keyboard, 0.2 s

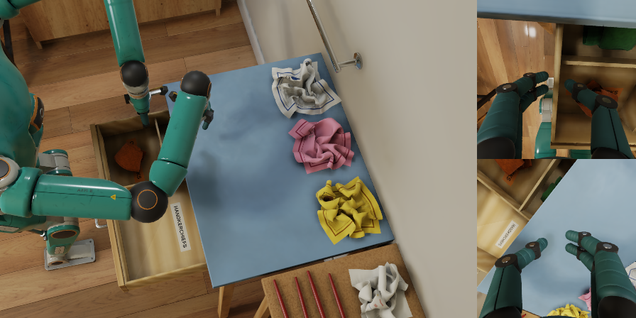R -49 1327 679, 0 100 1, 48 0 88, 27, tips 0 -23 146, 12 22 147, -12 22 147. L -218 1456 789, 0 100 0, 26 0 -96, 24, tips 0 21 145, 12 -20 147, -12 -20 146. Base. Camera 2180, 4 91 41, 100 -5 0

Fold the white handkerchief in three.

R> d1 L> r4 z3
